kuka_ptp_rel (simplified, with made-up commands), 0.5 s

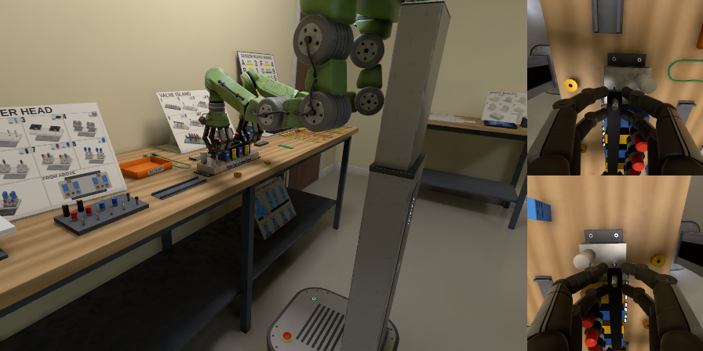R joints -12 -11 83 37 126 140 -42, 512 -104 89, 0 0 -100, -100 -1 0, 16, tips 18 -16 145, 18 16 145, -18 16 145, -18 -17 145. L joints -12 -10 78 43 123 144 -45, 512 106 89, 0 0 -100, 100 1 0, 16, tips 18 15 146, 18 -17 146, -18 -17 145, -18 15 145. Torso joints 725. Base. Camera -243 961 397, 50 -80 -34, -84 -55 4

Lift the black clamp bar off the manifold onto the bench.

R: PTP_REL {A1 0.01, A2 0.69, A3 6.05, A4 -4.03, A5 -4.27, A6 5.59, A7 -4.27}
R: GRIP(1.4)
L: PTP_REL {A1 0.06, A2 0.49, A3 6.77, A4 -4.80, A5 -4.49, A6 5.60, A7 -4.55}
L: GRIP(1.2)
